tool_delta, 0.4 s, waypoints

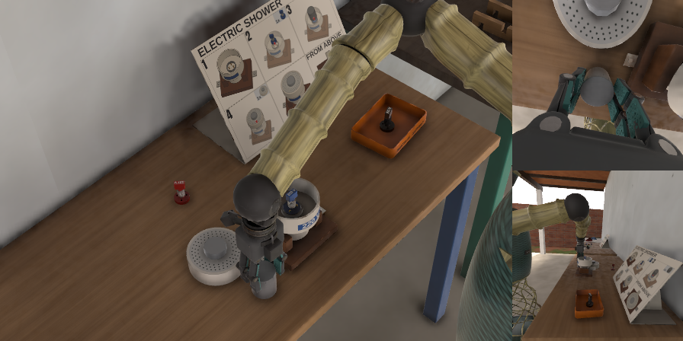R -58 1324 910, -1 100 0, 76 0 65, 50. Camera 1388, -4 75 66, 100 5 0

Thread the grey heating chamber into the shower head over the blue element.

R502505474500500490490
